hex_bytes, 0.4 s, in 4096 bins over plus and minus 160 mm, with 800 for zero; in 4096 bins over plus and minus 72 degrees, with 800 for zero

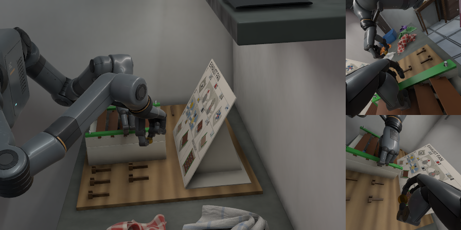R -97 592 1334, 0 100 0, 46 0 89, 10, tips 17 27 108, 25 62 109, 6 45 63, -14 43 57. L -178 628 1503, 0 100 -5, -30 4 95, 17, tips 17 -23 107, 26 -70 109, 6 -44 75, -13 -40 66. Base. Camera 741, -2 36 93, 100 5 0

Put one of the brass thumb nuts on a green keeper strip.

8988686EC800802791FFF8008008008008008008008008008008008006D99D46637F07F576BC3C80582C8007FC7D4800800800800800800800800800800
